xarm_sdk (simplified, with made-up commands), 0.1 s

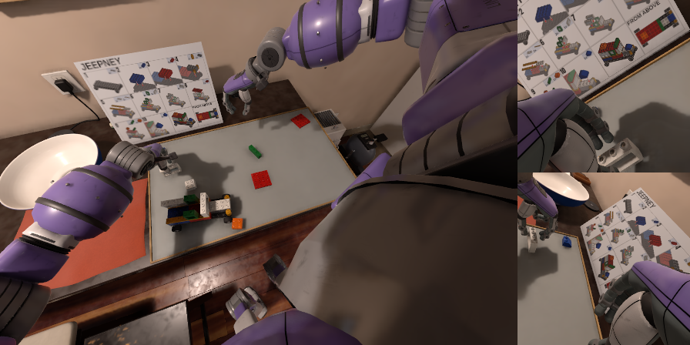R 516 -298 177, 0 0 -100, 86 50 0, 28, tips 15 25 124, 24 68 125, 6 68 125, -10 40 66. L 575 -6 56, 1 1 -100, -96 27 0, 28, tips 15 -25 125, 24 -68 126, 7 -69 125, -10 -40 66. Base. Head -41 61. Camera 119 -43 586, 37 -32 -87, -66 -75 0
right.set_servo_cartesian([515.5, -297.6, 177.0, 179.9, -0.2, 120.1])
right.set_gripper_position(249)
right.move_thumb(14.7, 25.0, 124.3)
right.move_index(23.6, 67.9, 125.0)
right.move_middle(6.3, 68.4, 125.4)
right.move_ring(-9.8, 40.4, 65.7)
left.set_servo_cartesian([575.4, -6.2, 55.7, -179.7, 0.4, -105.8])
left.set_gripper_position(252)
left.move_thumb(14.6, -25.0, 124.5)
left.move_index(24.2, -68.2, 125.8)
left.move_middle(6.6, -68.6, 125.2)
left.move_ring(-10.1, -40.1, 66.1)
base.move(0.0, 0.0, 0.0)
head.move(-41.0, 61.0)

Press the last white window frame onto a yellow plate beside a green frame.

right.set_gripper_position(248)
right.move_thumb(14.9, 24.7, 124.3)
right.move_index(24.0, 67.4, 125.0)
right.move_middle(7.1, 68.7, 125.4)
right.move_ring(-9.8, 40.2, 65.6)
left.set_servo_cartesian([574.9, -6.9, 53.0, -179.7, 0.4, -105.8])
left.move_thumb(14.7, -24.9, 124.5)
left.move_index(24.2, -67.4, 125.8)
left.move_middle(6.6, -68.7, 125.2)
left.move_ring(-10.1, -40.1, 66.2)
base.move(0.1, 0.0, 0.0)
